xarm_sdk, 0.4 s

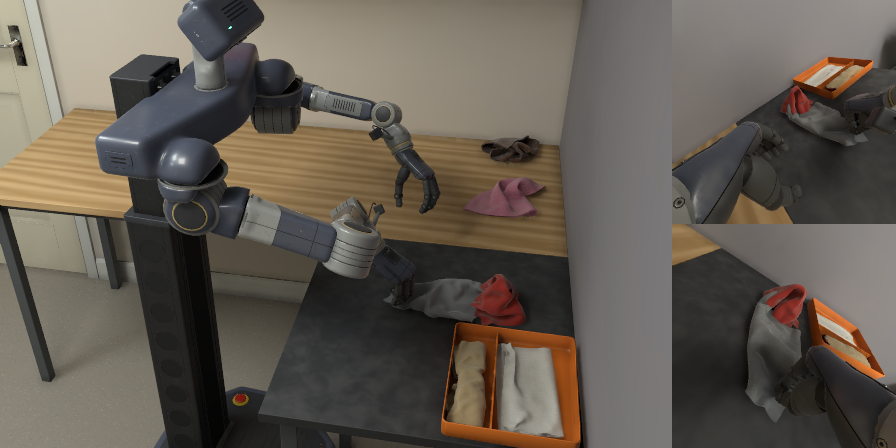R 408 110 21, 3 4 -100, 98 -17 2, 0, tips 13 41 124, 19 49 125, 5 47 125, -13 47 122, -28 49 109. L 388 322 142, -5 -33 -94, -97 26 -4, 50, tips 15 -14 125, 21 -79 125, 4 -79 125, -13 -80 122, -28 -82 109. Base. Camera 689 -1295 1129, -25 81 -54, 96 29 -1
right.set_servo_cartesian([408.5, 110.5, 20.6, 178.6, -2.8, 80.2])
right.set_gripper_position(0)
right.move_thumb(13.1, 41.4, 124.1)
right.move_index(18.6, 48.7, 124.9)
right.move_middle(4.8, 47.4, 125.2)
right.move_ring(-12.8, 47.4, 121.8)
right.move_little(-27.6, 48.7, 109.1)
left.set_servo_cartesian([387.8, 322.5, 141.8, -177.8, -19.7, -105.6])
left.set_gripper_position(442)
left.move_thumb(15.2, -14.1, 124.7)
left.move_index(21.1, -79.0, 125.3)
left.move_middle(3.9, -79.1, 125.2)
left.move_ring(-12.7, -79.8, 121.7)
left.move_little(-27.8, -81.7, 109.2)
base.move(0.0, 0.0, 0.0)

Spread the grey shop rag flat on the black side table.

right.set_servo_cartesian([412.6, 111.1, 46.2, 178.6, -2.8, 80.2])
right.move_thumb(16.8, 60.8, 116.3)
right.move_index(19.3, 35.7, 119.8)
right.move_middle(5.0, 42.9, 122.8)
right.move_ring(-12.8, 47.6, 121.8)
right.move_little(-27.5, 49.5, 109.1)
left.set_servo_cartesian([387.8, 322.5, 141.9, -177.8, -19.7, -105.6])
left.set_gripper_position(444)
left.move_thumb(15.3, -14.2, 124.7)
left.move_index(21.1, -78.9, 125.4)
left.move_middle(3.9, -78.4, 124.9)
left.move_ring(-12.2, -79.8, 122.1)
left.move_little(-27.8, -81.9, 109.1)
base.move(0.1, 0.0, 0.0)
